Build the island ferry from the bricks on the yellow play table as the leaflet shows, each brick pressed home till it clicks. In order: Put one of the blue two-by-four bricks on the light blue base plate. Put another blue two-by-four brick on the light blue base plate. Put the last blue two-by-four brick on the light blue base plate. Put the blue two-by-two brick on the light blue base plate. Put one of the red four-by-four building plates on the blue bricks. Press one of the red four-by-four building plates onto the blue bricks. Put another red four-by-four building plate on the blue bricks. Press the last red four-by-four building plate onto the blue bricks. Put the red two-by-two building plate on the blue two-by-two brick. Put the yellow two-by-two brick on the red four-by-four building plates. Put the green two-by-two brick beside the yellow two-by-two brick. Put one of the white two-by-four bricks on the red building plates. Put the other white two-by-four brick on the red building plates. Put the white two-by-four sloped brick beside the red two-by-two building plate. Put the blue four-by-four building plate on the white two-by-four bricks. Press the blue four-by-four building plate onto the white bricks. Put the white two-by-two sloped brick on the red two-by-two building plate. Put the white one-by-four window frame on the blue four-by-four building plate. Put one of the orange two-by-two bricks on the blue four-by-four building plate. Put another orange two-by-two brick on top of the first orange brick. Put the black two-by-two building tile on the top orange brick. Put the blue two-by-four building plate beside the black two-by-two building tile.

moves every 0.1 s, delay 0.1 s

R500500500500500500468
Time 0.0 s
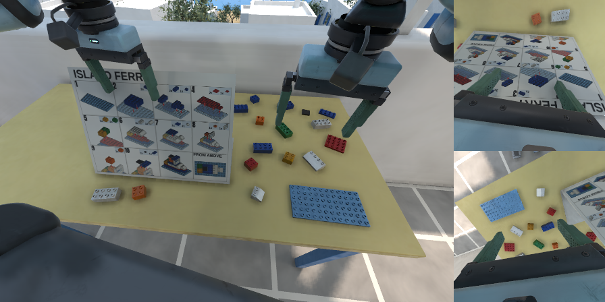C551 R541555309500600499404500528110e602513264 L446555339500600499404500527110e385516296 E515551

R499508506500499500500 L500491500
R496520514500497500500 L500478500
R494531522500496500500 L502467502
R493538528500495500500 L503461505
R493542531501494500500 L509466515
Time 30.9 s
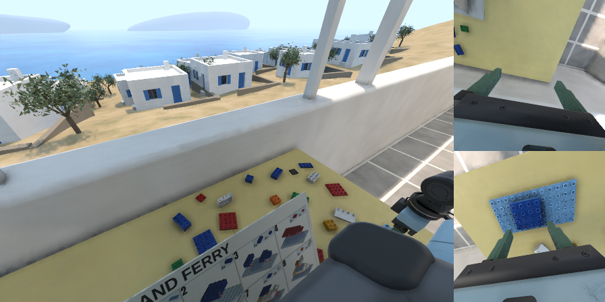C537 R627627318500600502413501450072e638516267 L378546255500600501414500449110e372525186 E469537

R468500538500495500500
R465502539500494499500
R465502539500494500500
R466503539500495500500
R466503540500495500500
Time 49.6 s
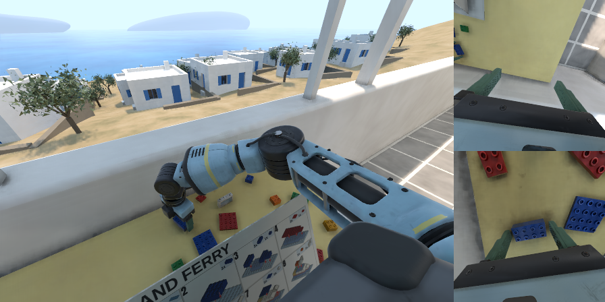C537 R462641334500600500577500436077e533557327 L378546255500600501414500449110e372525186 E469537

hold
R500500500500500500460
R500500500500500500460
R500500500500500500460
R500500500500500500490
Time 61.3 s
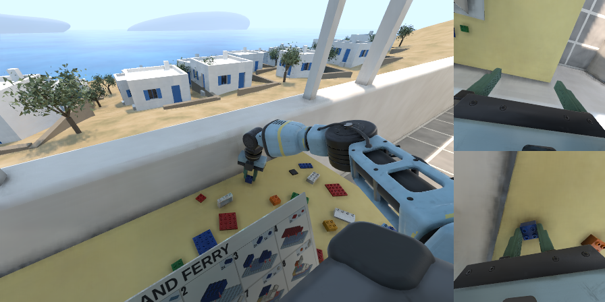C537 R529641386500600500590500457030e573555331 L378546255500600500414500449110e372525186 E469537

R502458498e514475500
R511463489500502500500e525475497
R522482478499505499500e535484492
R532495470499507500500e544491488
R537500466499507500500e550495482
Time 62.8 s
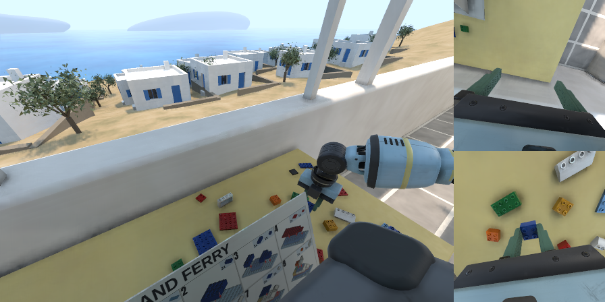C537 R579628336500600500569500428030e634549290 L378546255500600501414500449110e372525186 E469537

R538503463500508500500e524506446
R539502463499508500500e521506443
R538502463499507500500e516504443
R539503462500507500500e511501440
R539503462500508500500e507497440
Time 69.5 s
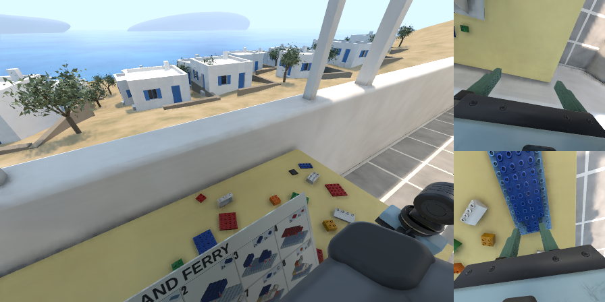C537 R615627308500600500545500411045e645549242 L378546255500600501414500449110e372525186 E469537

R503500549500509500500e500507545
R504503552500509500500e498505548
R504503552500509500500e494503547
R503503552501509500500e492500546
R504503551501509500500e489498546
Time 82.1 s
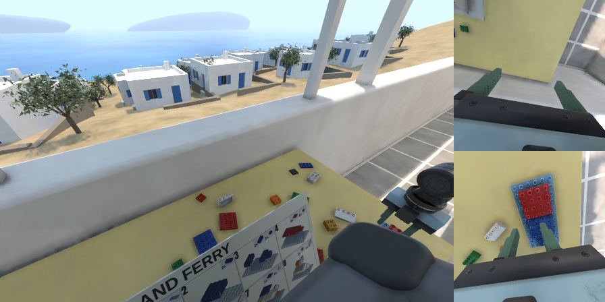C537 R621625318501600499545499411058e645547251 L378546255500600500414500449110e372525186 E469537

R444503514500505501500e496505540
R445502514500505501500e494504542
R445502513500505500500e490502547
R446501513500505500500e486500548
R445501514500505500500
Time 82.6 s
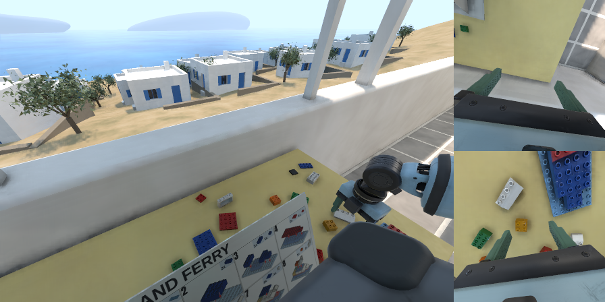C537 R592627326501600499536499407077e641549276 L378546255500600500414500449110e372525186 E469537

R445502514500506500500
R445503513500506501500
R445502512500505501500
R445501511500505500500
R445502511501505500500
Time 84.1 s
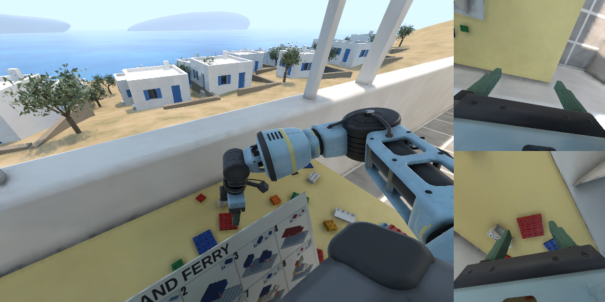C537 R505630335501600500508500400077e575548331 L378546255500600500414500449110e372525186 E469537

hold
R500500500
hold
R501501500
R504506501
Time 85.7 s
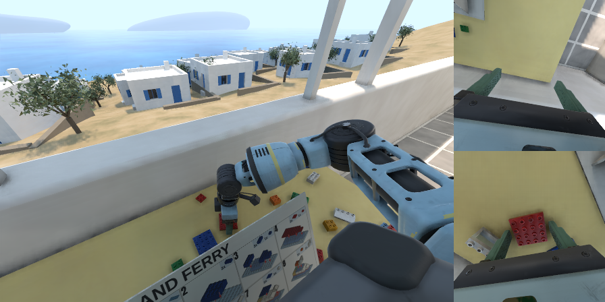C537 R503643335500600500507500400077e572555331 L378546255500600501414500449110e372525186 E469537

R500500501500500500460
R500500500500500500460
R500500499500500500460
R500500500500500500490
R500500500500500500490
R500500500500500500490
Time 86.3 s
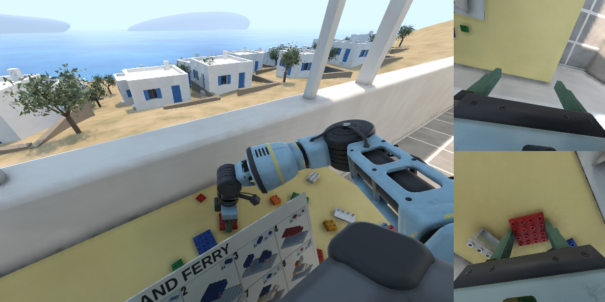C537 R503643335500600500507500400063e572555331 L378546255500600501414500449110e372525186 E469537

R500499500
R500489500
R500471500e505483501
R500459500e507476501
R500456499
R508463500
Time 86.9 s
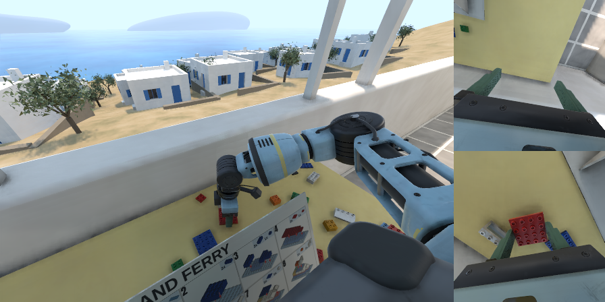C537 R503630335500600500507500400063e576547331 L378546255500600500414500449110e372525186 E469537

R523478500499498500500
R537491501499496500500
R547498501500495499500
R551502501500495499500e546497483
R553504501500495500500
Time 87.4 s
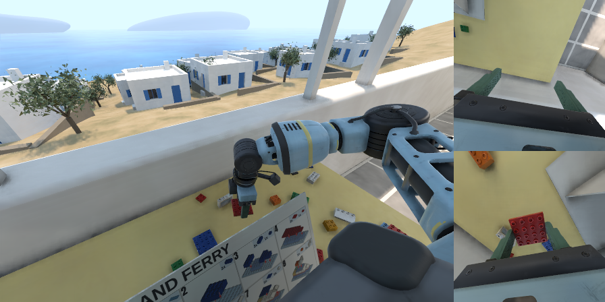C537 R520622335500600500513500401063e595544325 L378546255500600501414500449110e372525186 E469537

R553505501500495500500
R553505501500495499500
R553505501500494499500
R553504501500495500500
R553504500500495500500
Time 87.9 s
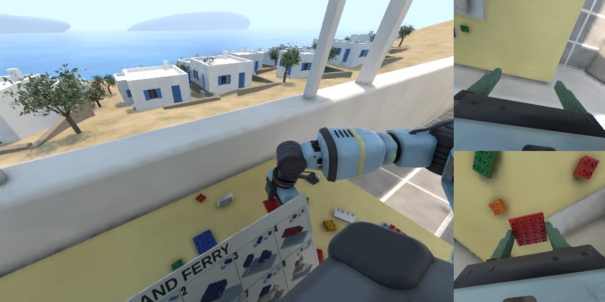C537 R549624335500600500523500403063e620546309 L378546255500600501414500449110e372525186 E469537

R553504500500495500500
R552505497500495499500
R552505494500495499500
R551504489500495500500e525505454
R550504485500495500500e524505452
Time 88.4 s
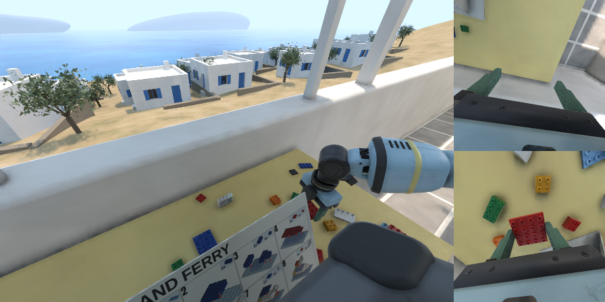C537 R577626333500600500532500405063e636548286 L378546255500600501414500449110e372525186 E469537

R549505481500494500500e520504451
R548505477500494499500e516503451
R546504474500495499500
R545504473500495500500
R546505473500495500500e506495452
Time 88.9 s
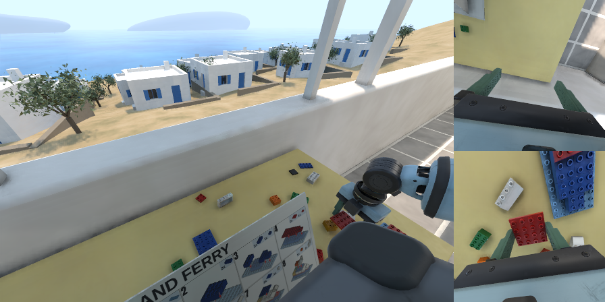C537 R603628321500600500541500409063e644549259 L378546255500600501414500449110e372525186 E469537

R546505473500495500500e503496453
R541504476500496500500e500496462
R532503481500497499500e499495472
R521502488500497499500e499497482
R509501495
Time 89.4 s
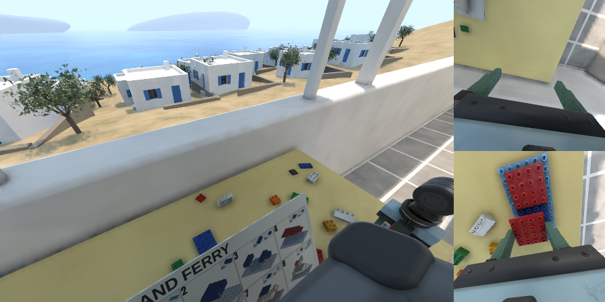C537 R623630309500600500548500412063e645547240 L378546255500600501414500449110e372525186 E469537

hold
hold
R499507500
R499513500
R500511501
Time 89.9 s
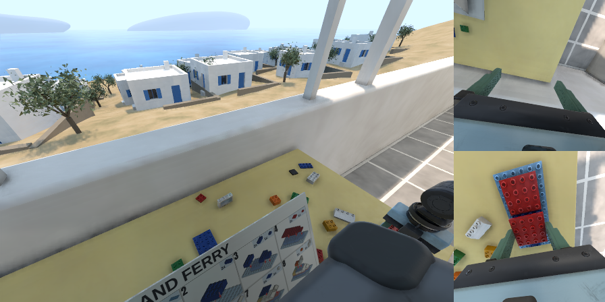C537 R624633308500600500549500413063e645547241 L378546255500600501414500449110e372525186 E469537

R500505502
R501503501
R502503501
R502502500
R502502499
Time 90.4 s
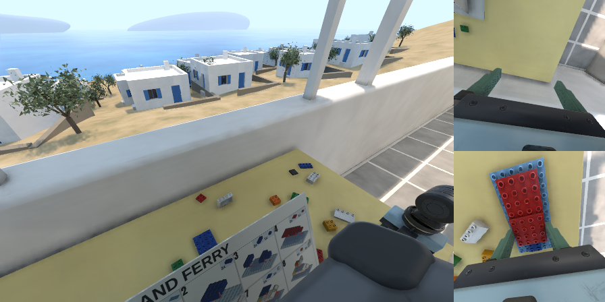C537 R625635308500600500549500413063e645547243 L378547255500600501414500449110e372525186 E469537

R501502498
R500502497
hold
hold
R499503500e500503500
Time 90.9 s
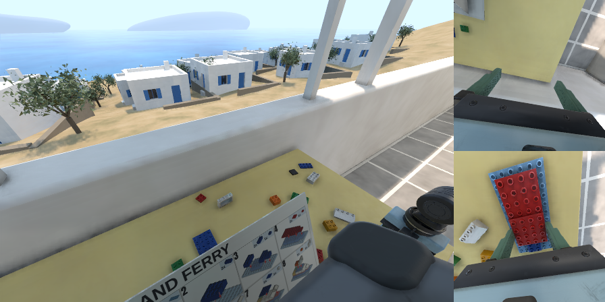C537 R625635308500600500549500413063e645547242 L378547255500600501414500449110e372525186 E469537

R499506500e500504501
Re500503501
R499506500
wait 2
R499504500
R499502500500500501510
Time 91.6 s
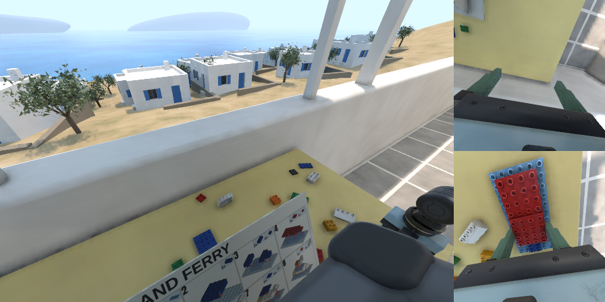C537 R625635308500600500549500413063e645548242 L378546255500600501414500449110e372525186 E469537

R499501501500500501509
hold
hold
R500498499
R500492500
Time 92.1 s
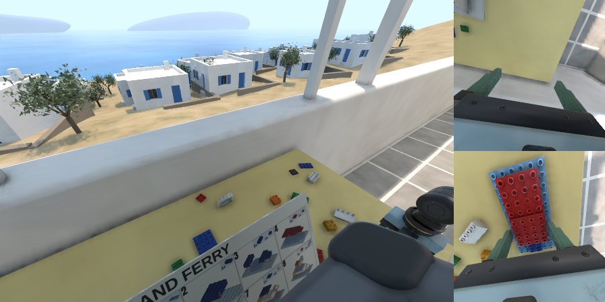C537 R625635308500600500549501413072e645548241 L378546255500600501414500449110e372525186 E469537

R499487499
R495491496499500499500
R491497493e500499497
R492500495499500500500e500502498
hold
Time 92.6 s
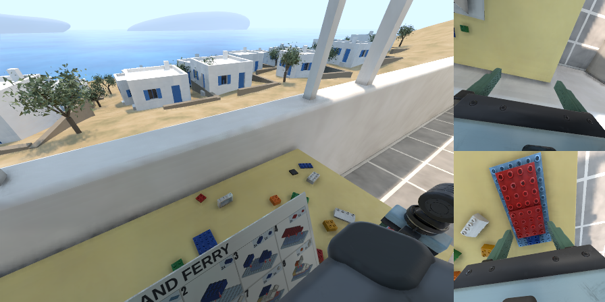C537 R622632306500600500549499413072e645547240 L378546255500600501414500449110e372525186 E469537

hold
R500500500500500500464
hold
hold
hold
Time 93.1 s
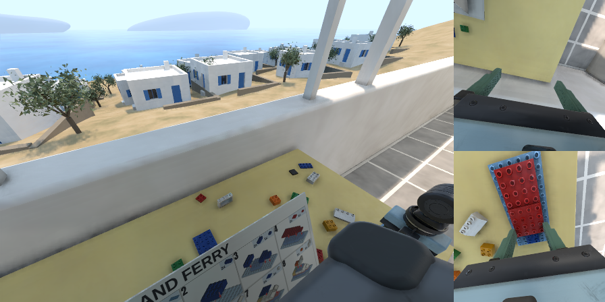C537 R622632306500600499549499413040e645547240 L378547255500600500414500449110e372525186 E469537

hold
hold
R500501500
R500506500
R500511500
R500513500
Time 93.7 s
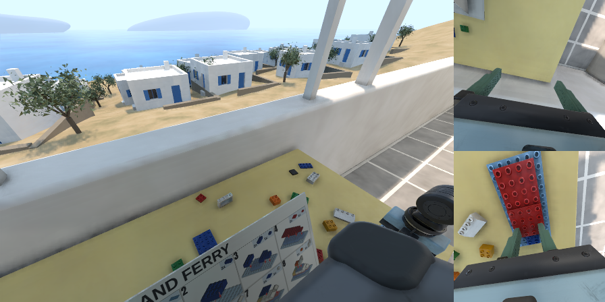C537 R622633306501600500549499413036e645547241 L378547255500600501414500449110e372525186 E469537

R500517500
R500517500
R500515500
R500505500e500503498
R502496501e499502497
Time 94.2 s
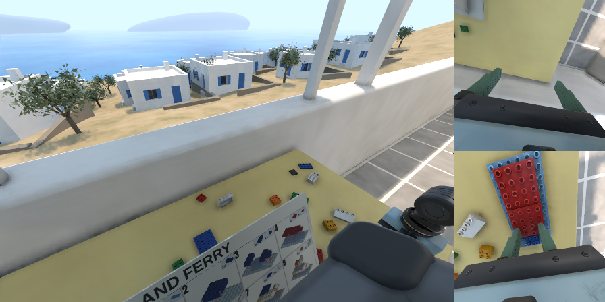C537 R622634306501600500549499413036e645547241 L378547255500600501414501449110e372526186 E469537

R512494507e500500498
R520496511e500501505
R515504509e501501505
R506511503e500504506
R501513501
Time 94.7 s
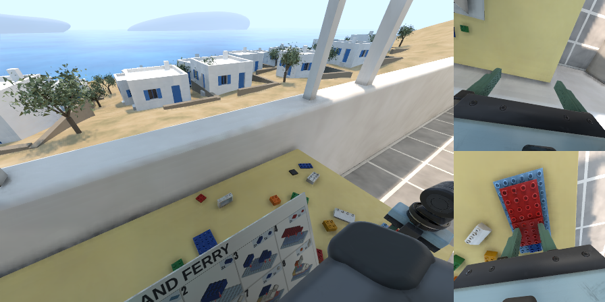C537 R628634309500600499549499413036e645548242 L378547255500600501414500449110e372525186 E469537

R501516500
R500516500
R500514500
R500504500
R498495499e500498494
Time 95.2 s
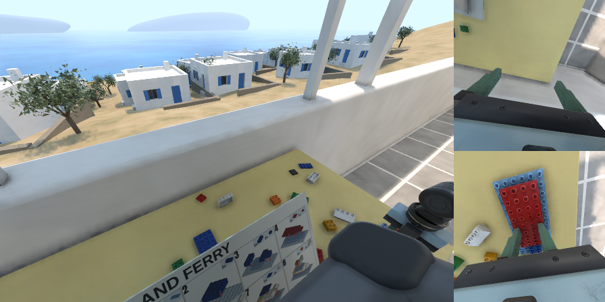C537 R628634309500600499549499413036e645547243 L378547255500600501414500449110e372525186 E469537

R488493493e499499494
R479496488e499500494
R485504490
R494510496
R499512500
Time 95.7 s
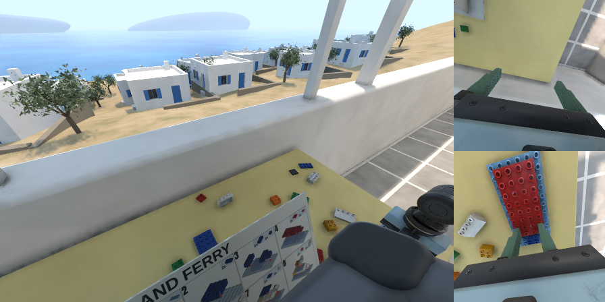C537 R622634306500600499549499413036e645547241 L378546255500600501414500449110e372525186 E469537

R500512501
R500513500
hold
hold
hold
R500495501e500500495
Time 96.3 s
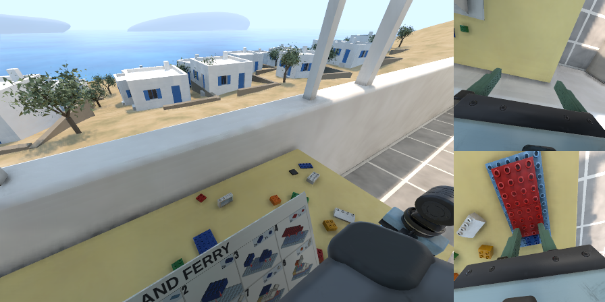C537 R622634306501600500549499413036e645547242 L378547255500600501414501449110e372525187 E469537

R498479502e499497494
R486475508500503501500e500497504
R472482514499507501510e502502518
R461492522499510502500e502506533
R454499526499511503500e499508545
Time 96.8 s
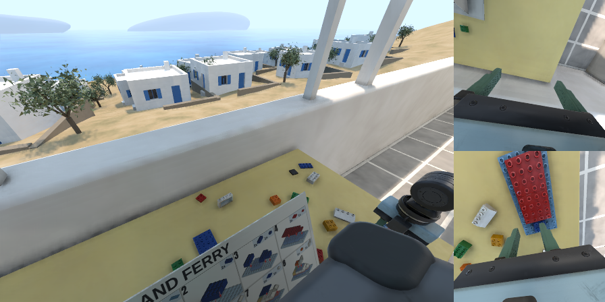C537 R611625312499600499541499409046e645547248 L378546255500600501414500449110e372525186 E469537

R451502526499512503500e496508550
R450501526499512502500
R451500527500512502500
R451502527500512503500
R451502527499512503500
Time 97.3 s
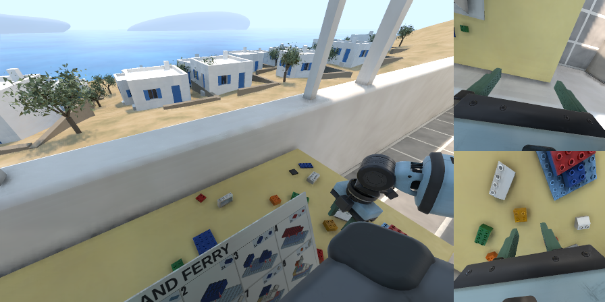C537 R585626326494600498520500402046e640549276 L378546255500600501414500449110e372525186 E469537

R451501526499512503500
R450501526500512503500
R450501525501512503500
R449501523501512503500
R448501521500512503500e466494541
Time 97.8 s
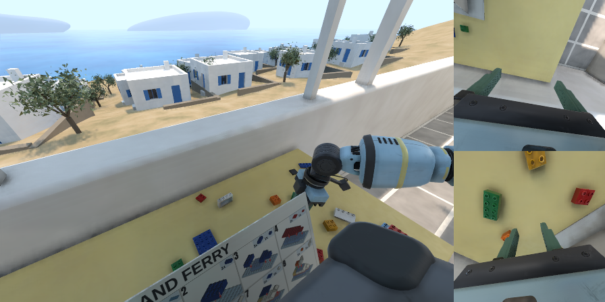C537 R558627340489599500497500400046e626548302 L378546255500600500414500449110e372525186 E469537

R448501519500512503500
R447501517501512503500
R446503513501512503500
R446501512501512503500
R445501511501512503500e456499525
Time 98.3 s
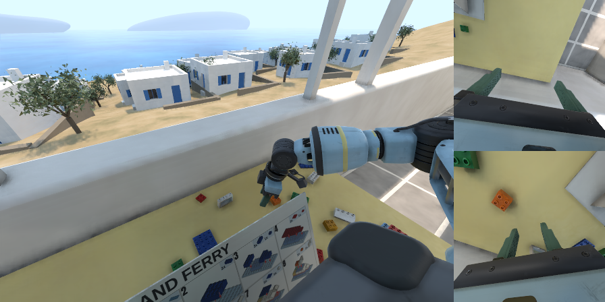C537 R529628349484599503475499403046e604546321 L378546255500600500414500449110e372525186 E469537

R446501511501512503500e454500522
R445501511502511503500e453501519
R446501510502511503500e454503515
R445501510502512503500e453504512
R446501511501512503500e452504509
